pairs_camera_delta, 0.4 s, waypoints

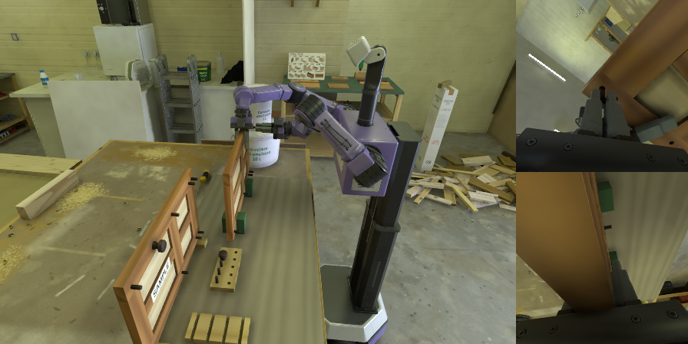R -72 -116 1336, -4 99 15, 99 5 -9, 28. L 1 -209 1435, -100 -5 8, -8 87 -49, 9. Base. Camera 866, 0 -86 -51

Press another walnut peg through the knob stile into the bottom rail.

R: position x=-3 y=+12 z=+5 rotation rx=-0.7 ry=+0.0 rz=-0.3 grip=-10 | L: position x=-6 y=+1 z=+0 rotation rx=+0.0 ry=+0.1 rz=-0.2 grip=-8 | base forward=+0 left=+0 turn_left=+0.0
